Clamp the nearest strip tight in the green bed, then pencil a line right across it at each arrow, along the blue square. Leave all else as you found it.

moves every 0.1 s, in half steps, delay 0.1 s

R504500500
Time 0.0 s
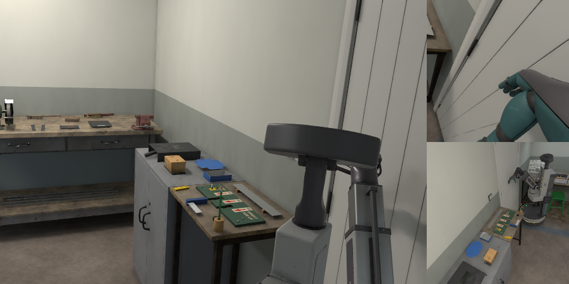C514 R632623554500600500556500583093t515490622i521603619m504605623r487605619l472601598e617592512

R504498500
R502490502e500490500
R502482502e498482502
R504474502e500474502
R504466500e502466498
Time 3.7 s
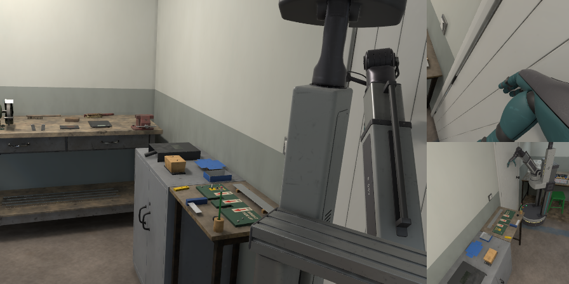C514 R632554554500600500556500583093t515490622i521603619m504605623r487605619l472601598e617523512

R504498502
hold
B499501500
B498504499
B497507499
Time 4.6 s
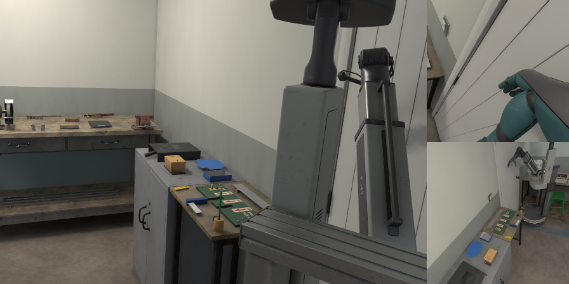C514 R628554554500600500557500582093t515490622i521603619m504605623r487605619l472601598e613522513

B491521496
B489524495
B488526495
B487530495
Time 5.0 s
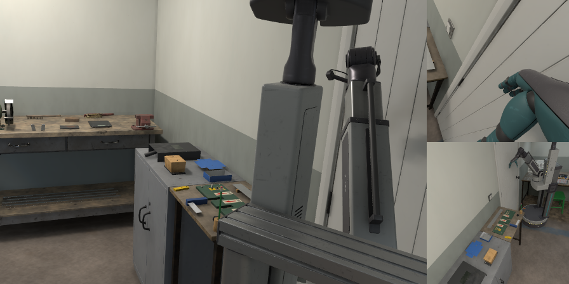C514 R619554556500600500558500582093t515490622i521603619m504605623r487605619l472601598e605522514

B487532494
B486534493
B484536493
B483539493
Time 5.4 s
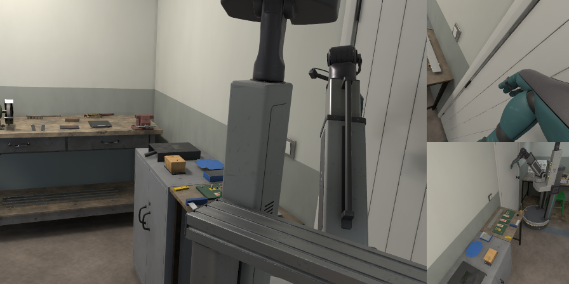C514 R607554558500600500559500581093t515490622i521603619m504605623r487605619l472601598e593522517

B482541492
B481543492
B481545491
B480546491
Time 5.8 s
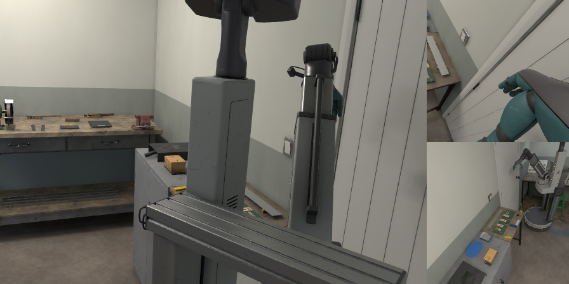C514 R591554562500600500561500579093t515490622i521603619m504605623r487605619l472601598e576522521

B479547491
B478550491
B478551490
B478551490
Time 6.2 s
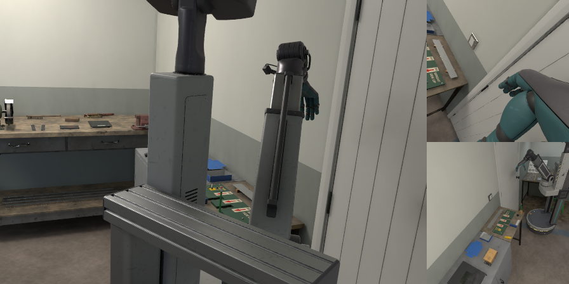C514 R573554566500600500563500578093t515490622i521603619m504605623r487605619l472601598e557522525

B477553490
B477553490
B477554490
B477555490
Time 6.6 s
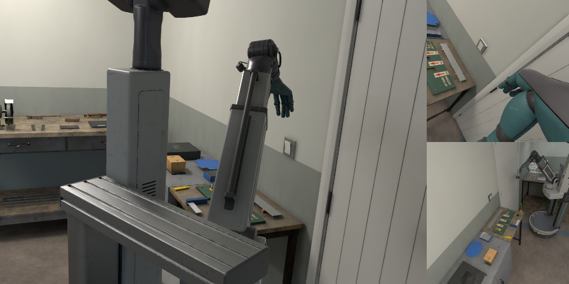C514 R553554571500600500565500576093t515490622i521603619m504605623r487605619l472601598e537522531

B476555489
B476555489
B476556489
B476556490
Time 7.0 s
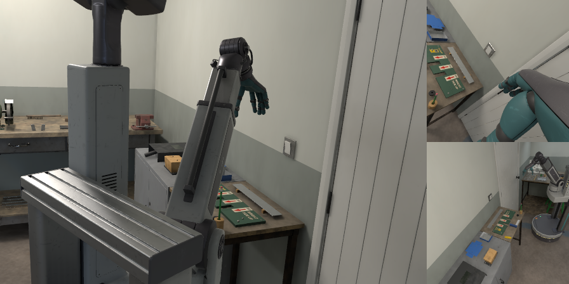C514 R533554577500600500568500574093t515490622i521603619m504605623r487605619l472601598e516522538

B476555490
B476555490
B477554490
B478553490
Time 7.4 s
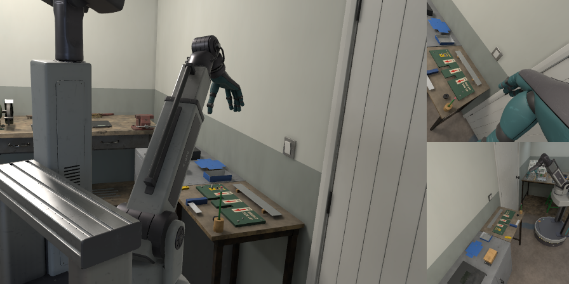C514 R513554585500600500570500572093t515490622i521603619m504605623r487605619l472601598e494522545

B478552490
B478551490
B478550490
B479549490
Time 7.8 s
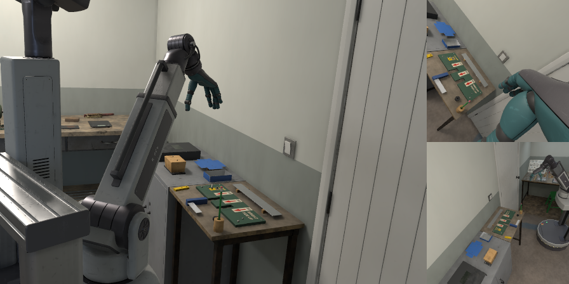C514 R495554592500600500572500569093t515490622i521603619m504605623r487605619l472601598e474522553

B479547491
B480545492
B481544492
B482541492
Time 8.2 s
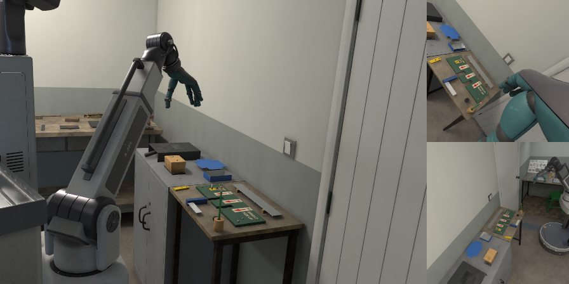C514 R478554598500600500574500568093t515490622i521603619m504605623r487605619l472601598e456522560

B483540492
B484537493
B485536493
B486532494
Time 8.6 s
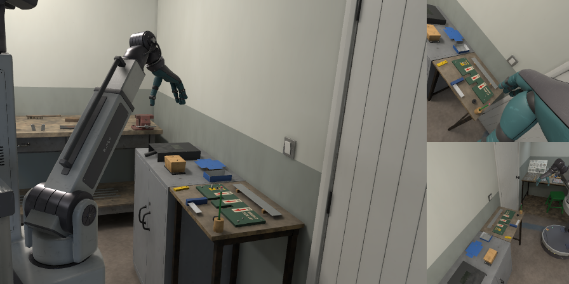C514 R464554604500600500575500566093t515490622i521603619m504605623r487605619l472601598e441522567

B487530494
B488528495
B489526495
B490523496
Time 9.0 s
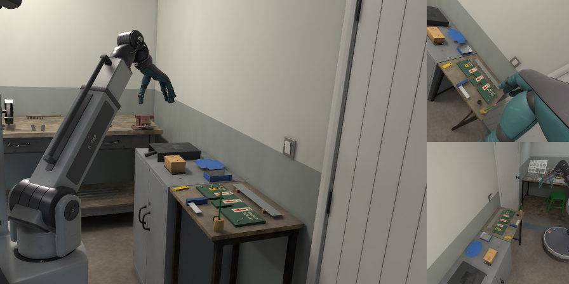C514 R454554609500600500576500565093t515490622i521603619m504605623r487605619l472601598e430522572

B491519496
B492517497
B494514497
B495511498
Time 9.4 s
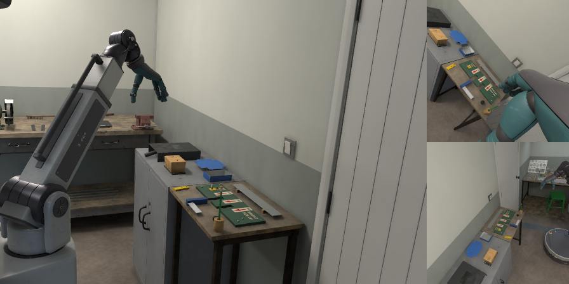C514 R448554612500600500577500564093t515490622i521603619m504605623r487605619l472601598e423522576

B496508499
B498505499
hold
B501503499
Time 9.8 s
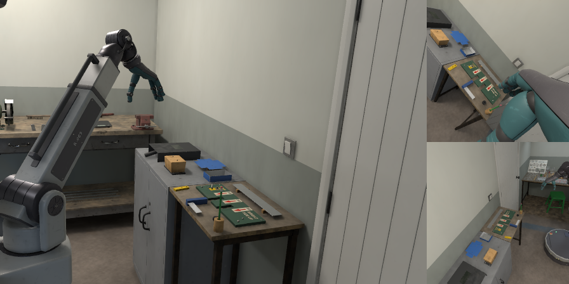C514 R445554613501600500577499563093t515490622i521603619m504605623r487605619l472601598e419522577

B502509498
B505516496
B507523493
B510530491
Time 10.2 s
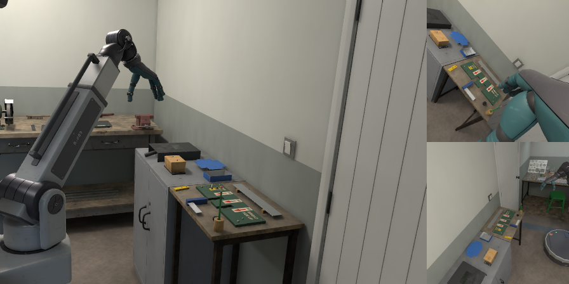C514 R444554617500600500578499563093t515490622i521603619m504605623r487605619l472601598e418522581

B512536490
B514542489
B515547486
B517552485
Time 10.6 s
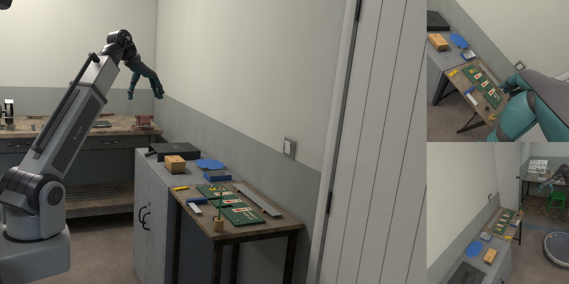C514 R442554628500600500579500561093t515490622i521603619m504605623r487605619l472601598e415522594

B519557484
B520561483
B521564481
B522567481
